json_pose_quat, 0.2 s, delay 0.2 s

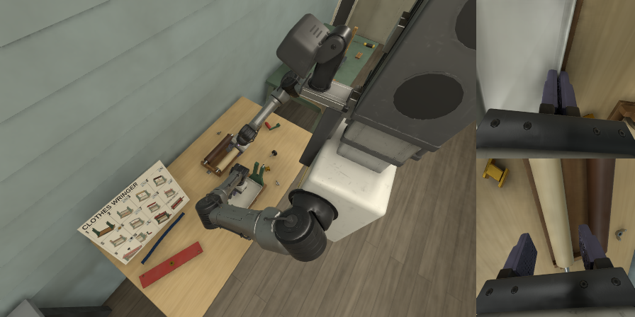R 472 -207 110, 31 14 -94, 95 -10 29, 60. L 353 -10 40, 2 20 -98, 100 -9 0, 2. Base. Camera 120 449 1203, 24 -48 -85, -86 -51 4
{"right": {"position": [0.472, -0.207, 0.110], "rotation": [0.053, 0.724, 0.668, 0.162], "gripper": 0.060}, "left": {"position": [0.353, -0.010, 0.040], "rotation": [0.069, -0.733, -0.672, -0.074], "gripper": 0.002}, "base": [0.000, 0.000, 0.000]}

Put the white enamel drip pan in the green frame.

{"right": {"position": [0.475, -0.206, 0.099], "rotation": [0.052, 0.721, 0.672, 0.162]}, "left": {"position": [0.353, -0.010, 0.039], "rotation": [0.069, -0.736, -0.669, -0.074], "gripper": 0.024}}
